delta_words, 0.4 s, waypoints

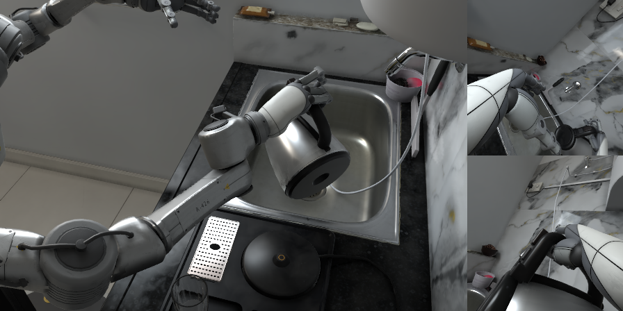R 165 555 762, 69 50 52, 54 -84 9, 0, tips 25 81 121, 25 86 104, 5 53 77, -13 53 79. L -97 467 996, 64 23 -73, -72 -13 -68, 104, tips 9 10 133, 25 -112 135, 6 -113 135, -11 -113 131. Camera 809, -1 68 74, 100 1 0

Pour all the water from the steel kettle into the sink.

R left 6 down 6 away 17 tipnear 11 ccw 3 tipright 5t504515488i500493499m500499496r500499496 L left 1 tipaway 0
